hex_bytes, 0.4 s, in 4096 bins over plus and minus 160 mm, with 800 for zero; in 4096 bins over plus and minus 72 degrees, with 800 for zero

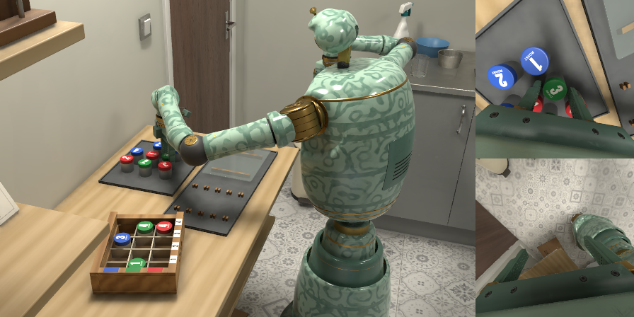R 366 830 2059, 0 100 0, 72 0 -70, 110. L -235 912 1681, -1 100 0, 48 0 -88, 53. Base. Camera 1820, 0 48 88, 100 -1 0

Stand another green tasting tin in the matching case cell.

8008008008008008000007FD80782B7FC8027FFF63800800800
